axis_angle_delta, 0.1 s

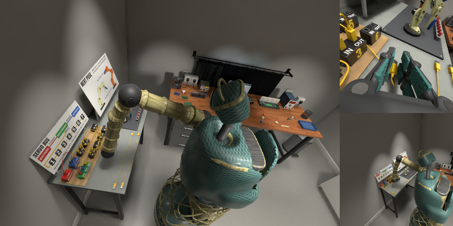R 696 -268 40, 11 -86 -49, -99 -13 1, 17. Base. Camera 400 503 1140, -10 -71 -70, -99 -1 15

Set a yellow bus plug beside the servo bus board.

position: 0.6 0.2 -0.7; rotation: 0.18 0.06 0.98 3.0; gripper: 0.0
base: 0.0 0.0 0.0
